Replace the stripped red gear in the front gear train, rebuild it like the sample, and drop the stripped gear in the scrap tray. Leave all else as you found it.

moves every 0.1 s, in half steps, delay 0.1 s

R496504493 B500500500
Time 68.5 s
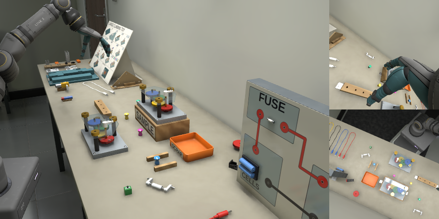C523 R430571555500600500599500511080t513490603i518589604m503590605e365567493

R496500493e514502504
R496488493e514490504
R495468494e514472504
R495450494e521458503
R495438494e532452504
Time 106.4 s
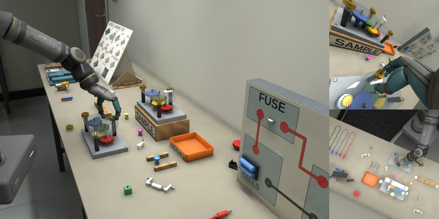C523 R453607488500600499594500465034t512518604i517566606m503563606e370524449

R540502482
R511500430
R471498427
R443498459
R454500514
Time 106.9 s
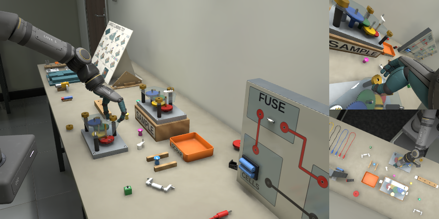C523 R456608483500600500594500465033t514515605i518560605m503561605e374525447

R482500565
R522500563e608526475
R549500535
R540502482
R511500430
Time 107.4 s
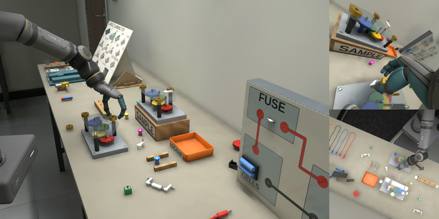C523 R457607491500600500594500465030t512518604i518561605m503561605e379526446

R471498427
R442498458t499502500
R445498492t499506499
R461500507t500502500
hold
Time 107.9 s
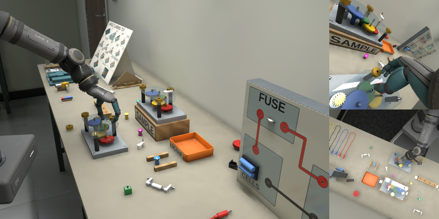C523 R451608483500600500594500465029t513518604i518560605m503561605e367524449

hold
Ri500499500
hold
R504498520
R516498555i501499501
R537500561
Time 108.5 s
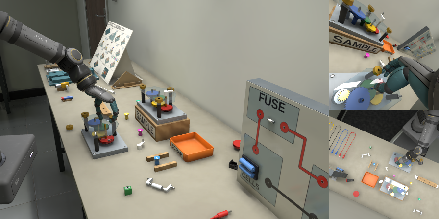C523 R451608484500600499594500465030t513518605i517562605m503561605e367523450

R553502534i501492500
R536504493
R501502462i500499499
R474502464
R473500475
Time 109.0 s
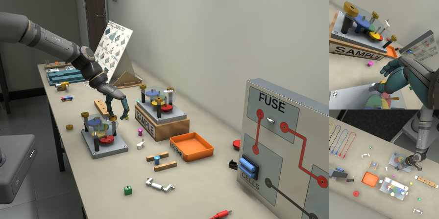C523 R458608489500600500594500465029t513518605i518560606m503561605e380526445

hold
hold
Rt500505500i500496500m500495500
hold
Rt500505500i500496500m500495500
